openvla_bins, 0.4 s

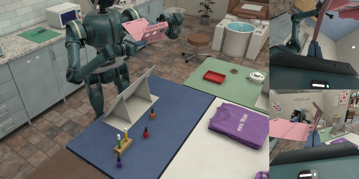R 49 -251 1214, 83 -35 44, 55 39 -74, 2. L 90 -367 1342, -84 33 -43, 17 -59 -79, 2. Base. Camera 1841, -2 -81 -59

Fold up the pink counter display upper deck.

128 128 128 64 156 93 0 137 122 106 193 100 160 0 128 128 128
